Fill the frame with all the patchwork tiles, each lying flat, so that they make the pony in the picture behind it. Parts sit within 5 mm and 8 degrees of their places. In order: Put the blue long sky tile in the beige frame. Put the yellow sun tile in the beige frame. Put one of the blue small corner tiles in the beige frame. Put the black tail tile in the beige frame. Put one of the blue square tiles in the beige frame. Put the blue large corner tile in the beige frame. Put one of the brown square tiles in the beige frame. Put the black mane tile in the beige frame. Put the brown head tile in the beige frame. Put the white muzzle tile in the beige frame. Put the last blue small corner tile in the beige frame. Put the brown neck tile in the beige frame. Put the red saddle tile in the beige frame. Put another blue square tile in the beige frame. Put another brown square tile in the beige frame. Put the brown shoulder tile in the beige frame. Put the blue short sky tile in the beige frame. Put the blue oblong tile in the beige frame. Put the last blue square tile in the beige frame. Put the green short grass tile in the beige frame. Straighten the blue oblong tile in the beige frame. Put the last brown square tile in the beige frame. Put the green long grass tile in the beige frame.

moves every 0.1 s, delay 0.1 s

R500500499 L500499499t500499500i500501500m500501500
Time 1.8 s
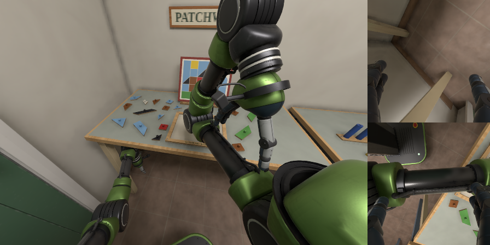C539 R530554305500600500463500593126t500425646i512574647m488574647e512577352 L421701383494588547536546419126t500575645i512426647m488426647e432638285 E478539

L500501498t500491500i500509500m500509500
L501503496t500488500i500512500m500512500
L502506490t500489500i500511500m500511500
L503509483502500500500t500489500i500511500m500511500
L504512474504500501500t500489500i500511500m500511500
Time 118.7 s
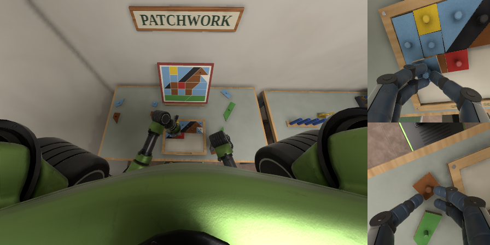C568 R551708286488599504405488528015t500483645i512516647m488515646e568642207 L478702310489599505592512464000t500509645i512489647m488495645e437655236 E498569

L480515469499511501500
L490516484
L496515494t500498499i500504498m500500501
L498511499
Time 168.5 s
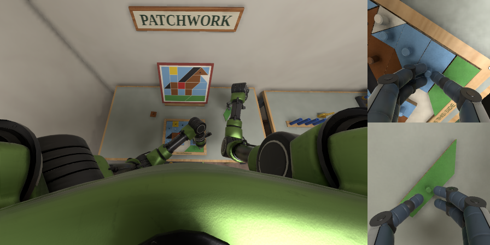C568 R588708365488599496404488474016t500483645i512516646m488516646e558652278 L520712298495599511541512410004t500511646i512488648m488492647e448656254 E498569

Lt500493498i500508498m500502498
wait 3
L499500499
L499499499
hold
L500499498
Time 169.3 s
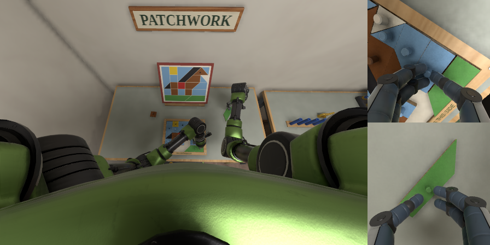C568 R588708365488599496404488474016t500483645i512516646m488516646e558652278 L520712298495599511541512410001t500510645i512488648m488495645e448656254 E498569

hold
L500499498501500499500
L500499499
hold
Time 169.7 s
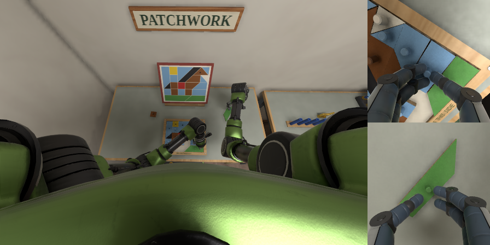C568 R588708365488599496404488474016t500483645i512516646m488516646e558652278 L520712298495599512541512410001t500509645i512488648m488495645e448656254 E498569

hold
L500501499t500498499i500504498
L499502499t500501500i500501500
Lt500502500i500499500m500498500
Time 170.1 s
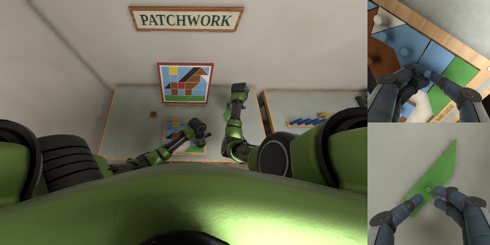C568 R588708365488599496404488474016t500483645i512516646m488516646e558652278 L520712298496599512541513410001t500510645i512488648m488495645e447656254 E498569

L499501499t500503500i500497500m500497500
L499500499t500504500i500496499m500495500
L499498499t500507501i500495499m500493501
L499492499t500508501i500497499m500493501
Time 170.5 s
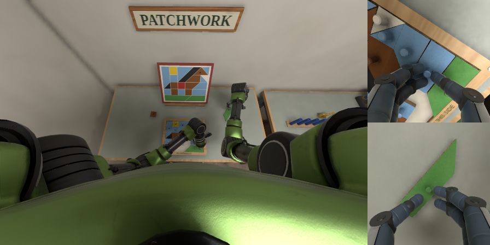C568 R588708365488599496404488474016t500483645i512516646m488516646e558652278 L520712298496599512541513410006t500512644i512485648m488492645e447656254 E498569

L499485500500499500500t500507501i500499499m500495501
L496478502500498500500t500502501i500501500m500497501
L491476505500496500500t500499500i500501500m500498501
L479482513500491500500i500501500
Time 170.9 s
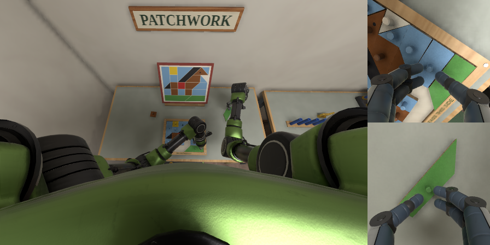C568 R588708365488599496404488474016t500483645i512516646m488516646e558652278 L520707298496599512543512410017t500519646i512483647m488486646e447656254 E498569

L467490521500486501500
L453496531500479501500
L443498538500475500500
L435500542500471500500
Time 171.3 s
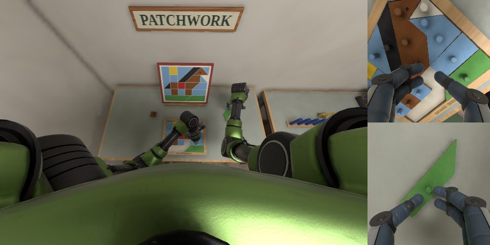C568 R588708365488599496404488474016t500483645i512516646m488516646e558652278 L508704306493599510558512419016t500517645i512484647m488485647e444656252 E498569

L432500545500470500500
L431500545500469501500
L432499546501469501500
L432499547501469501500
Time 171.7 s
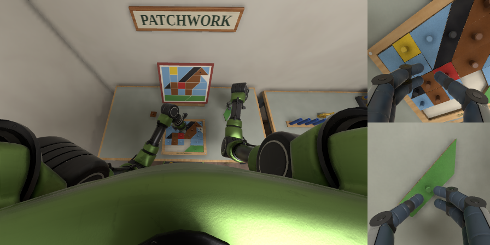C568 R588708365488599496404488474016t500483645i512516646m488516646e558652278 L486704321491599506582511444016t500517645i512484647m488485647e442656249 E498569

L432499547501469501500
L431500547500469501500
L431500547500470501500
L434499546500471501500
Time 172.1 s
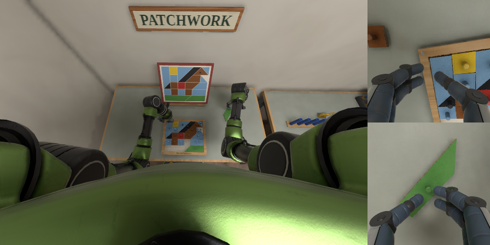C568 R588708364488599496404488474016t500483645i512516646m488516646e558652278 L463704337489599502597511476016t500517645i512484647m488485647e443656253 E498569

L439499542501473501500
L450501534501478501500
L462503526501483501500
L477506516501490501500
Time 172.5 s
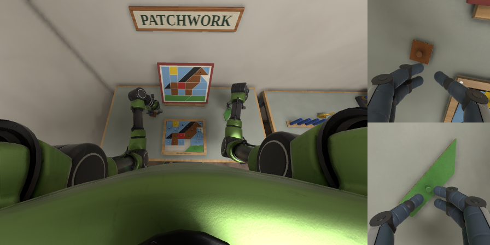C568 R588708364488599496404488474016t500483645i512516646m488516646e558652277 L444704350489599499599511506016t500517645i512484647m488485647e441655263 E498569

L488508508
L495508503500498501500
L498506501
L500504500
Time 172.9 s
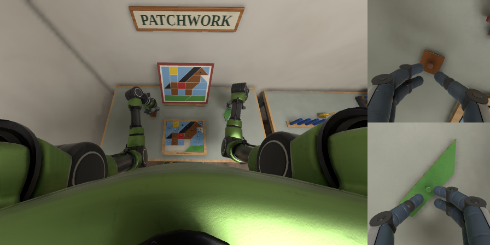C568 R588708364488599496404488474016t500483645i512516646m488516646e558653277 L439707354488599498599512512016t500517645i512484647m488485647e440654267 E498569

L500502499
hold
hold
hold
L500504499
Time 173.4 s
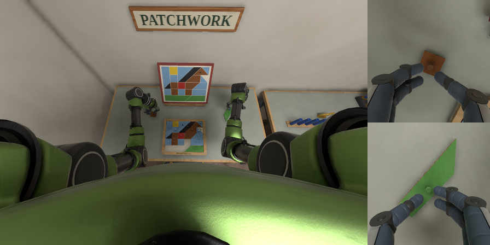C568 R588708364488599496404488474016t500483645i512516646m488516646e558653277 L439708354488599498598512513016t500517645i512484647m488485647e440654267 E498569

L500510498
L501515498
L501516498t500496500i500505500m500504500
L500513499t500495500m500505500
